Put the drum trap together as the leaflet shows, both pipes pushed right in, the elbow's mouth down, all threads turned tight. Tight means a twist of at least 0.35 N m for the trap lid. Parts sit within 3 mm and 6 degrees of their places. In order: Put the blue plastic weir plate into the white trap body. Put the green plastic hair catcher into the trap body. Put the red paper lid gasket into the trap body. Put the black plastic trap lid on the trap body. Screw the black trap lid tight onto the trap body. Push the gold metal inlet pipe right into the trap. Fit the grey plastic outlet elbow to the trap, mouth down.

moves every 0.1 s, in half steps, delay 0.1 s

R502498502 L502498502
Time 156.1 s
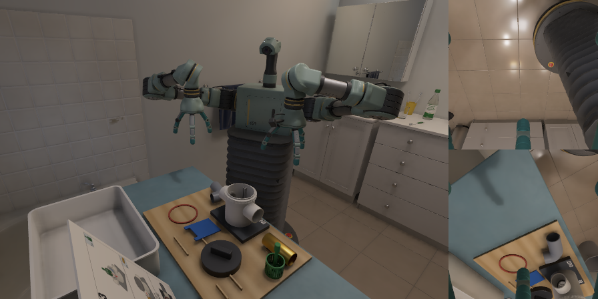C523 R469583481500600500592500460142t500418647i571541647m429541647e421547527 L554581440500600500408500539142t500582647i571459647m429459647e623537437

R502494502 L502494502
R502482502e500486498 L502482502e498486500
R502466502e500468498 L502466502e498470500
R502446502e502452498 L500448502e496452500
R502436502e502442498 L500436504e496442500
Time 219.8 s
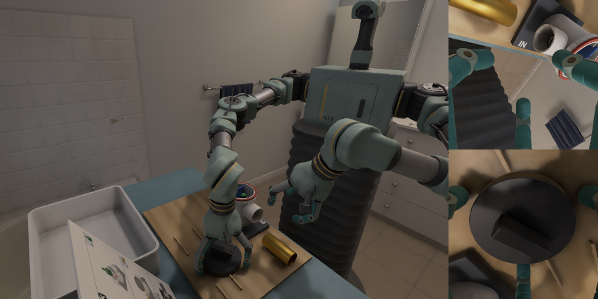C523 R500623365500600500405500532112t500436647i556532647m444533647e506548434 L540590377469587540405475482066t500541647i535479647m465480647e627555347

Rt500502500i496497500m504497500
Rt500502500i496497500m504497500
Rt500503500i496497500m504498500
Rt500503500i496498500m504498500
Rt500504500i495498500m504498500
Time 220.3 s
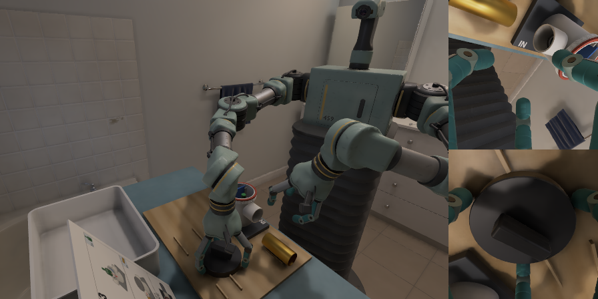C523 R500623365500600500405500532102t500439646i551529647m449529647e506548434 L540590377469587540405475482066t500541647i535479647m465480647e627555347

Rt500504500i500501500m499500500
Rt500503500i495498500m505497500
Rt500511500i483490499m517490499
Rt500520499i472483496m529484496
Rt500524498i468482494m532482494
hold
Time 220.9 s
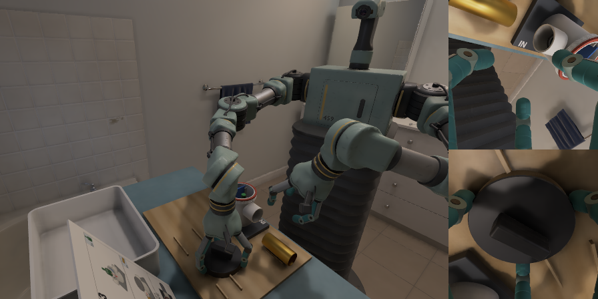C523 R500624365500600500405500532098t500441646i549527646m451528646e506548434 L540590377469587540405475482066t500541647i535479647m465480647e627555347

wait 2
R502476504
R502454504
R502424504
R502402504
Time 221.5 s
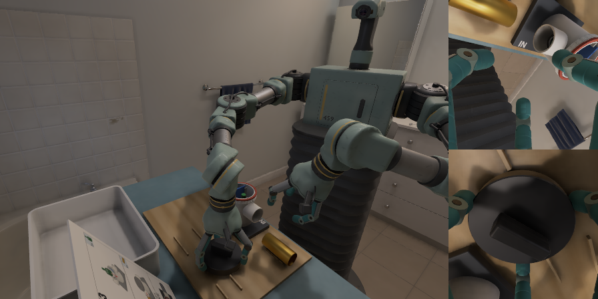C523 R500620365500600500405500532098t500441646i549527646m451528646e506547435 L540590377469587540405475482066t500541647i535479647m465480647e627555347

R503378508
R507364517500498500500
R516376547500490500500
R528400584500482500500 L500498502
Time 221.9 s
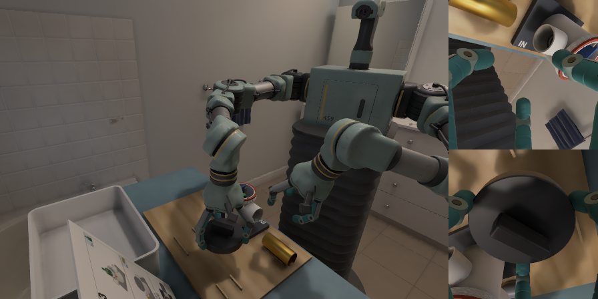C523 R500600367500600500405500530098t500441646i549527646m451528646e502532438 L540590377469587540405475482066t500541647i535479647m465480647e627555347

R539434619500476500500 L487508507
R546456640500472500500e428474609 L473520516
R547476644502472500500 L456538525
R546486638502472498500 L446550530
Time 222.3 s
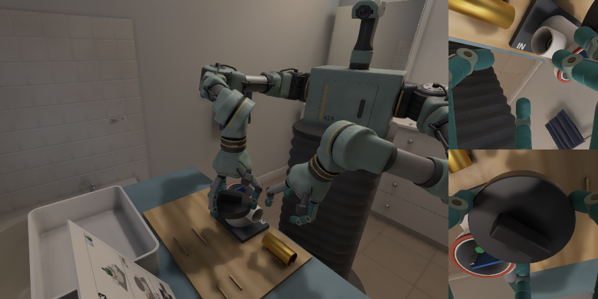C523 R506591383499600499402500519098t500441646i549527646m451528646e493526450 L538592378469587540405475482066t500541647i535479647m465480647e625556348

R539494615502476498500 L448554528
R531496591500482498500 L456552527500500500500
R522498558 L466552526
R514498531502494500500 L474550526
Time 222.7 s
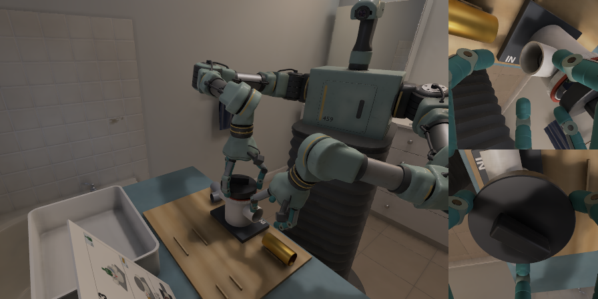C523 R512591402500600499400500506098t500441646i549527646m451528646e485525467 L529601382470587540405475482066t500541647i535479647m465480647e616561353

R507498511 L480548525
L484542521
L491530515
hold
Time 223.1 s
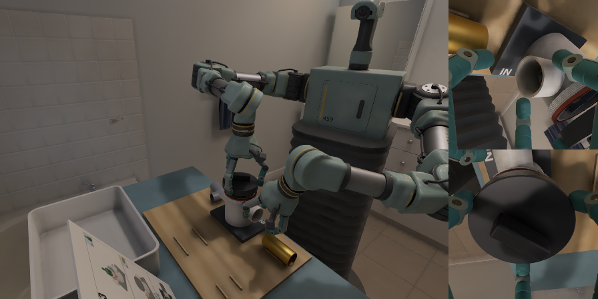C523 R512591403500600500400500505098t500441646i549527646m451528646e484525467 L526609386470587540405475482066t500541647i535479647m465480647e614565356

L502504506
hold
hold
hold
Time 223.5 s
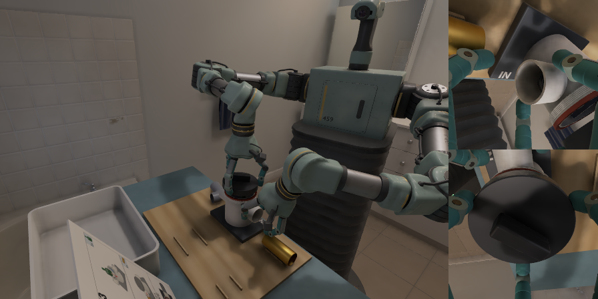C523 R512591403500600500400500505098t500441646i549527646m451528646e484525467 L526610386470587540405475482065t500541647i535480647m465480647e613566356

hold
Rm531484494
Li501500500
R504498498
hold
L502498500i502499500
R502496500
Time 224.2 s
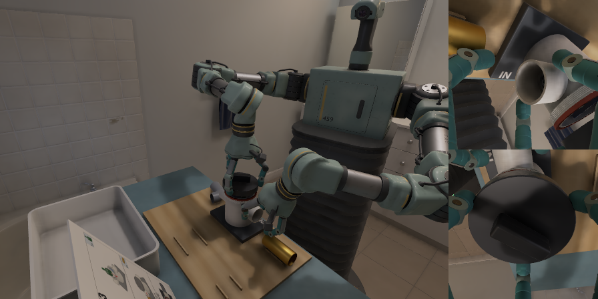C523 R512591403500600500400500505098t500442646i549527646m451528646e485525467 L526610386470587540405475482065t500541647i535480646m465480647e614566356

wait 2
Lt500493500i494503500m506504500
Lt500488500i490506500m510506500
Lt500488500m510506500
Lt500496499i494503499m506503499
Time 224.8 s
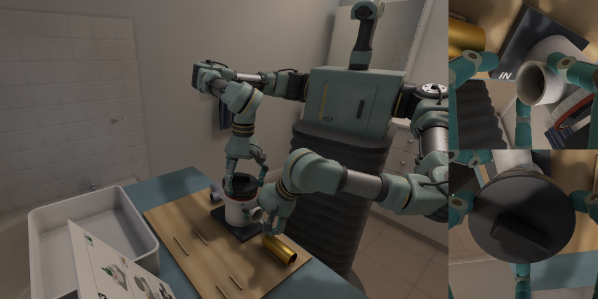C523 R512591403500600500400500505098t500442646i549527646m451528646e485525467 L526610386470587540405475482050t500533647i528484646m471483647e613566356

Lt500490496i488507495m514509494
Lt500482492i480512489m524515488
Lt500479492i479512489m525516487
Lt500477492i484509492m526518487
